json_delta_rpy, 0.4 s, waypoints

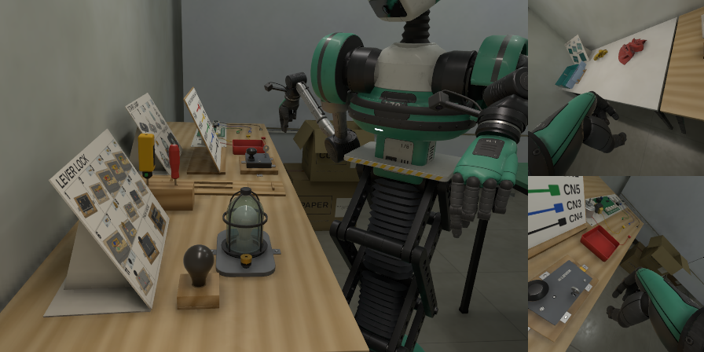R -249 -571 166, 4 5 -100, -66 -74 -6, 8, tips 15 30 124, 15 64 126, 7 44 74, -10 40 66, -22 40 60. L 459 258 240, 0 0 -100, -100 0 0, 15, tips 15 -26 125, 15 -68 126, 6 -43 74, -10 -40 66, -21 -39 59. Base. Camera 1096 363 488, -76 -58 -31, -62 79 4

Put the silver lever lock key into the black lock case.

{"right": {"position": {"x": -16.8, "y": 16.6, "z": 12.0}, "rotation": {"roll": 0.4, "pitch": 0.0, "yaw": -0.1}, "grip": 0.08, "index": {"index_x": 0.5, "index_y": -0.3, "index_z": 0.0}, "middle": {"middle_x": 0.0, "middle_y": 0.1, "middle_z": 0.2}, "ring": {"ring_x": 0.0, "ring_y": 0.0, "ring_z": -0.6}, "little": {"little_x": 0.2, "little_y": 0.0, "little_z": 0.1}}, "left": {"position": {"x": 0.1, "y": -0.2, "z": 0.1}, "thumb": {"thumb_x": -0.1, "thumb_y": -0.1, "thumb_z": 0.0}, "index": {"index_x": -0.5, "index_y": -0.3, "index_z": -0.1}, "middle": {"middle_x": -0.1, "middle_y": -0.3, "middle_z": 0.3}, "ring": {"ring_x": 0.0, "ring_y": -0.1, "ring_z": -0.2}, "little": {"little_x": 0.2, "little_y": -0.8, "little_z": -0.6}}, "base": {"forward": 0.0, "left": -0.1, "turn_left": 0.0}}
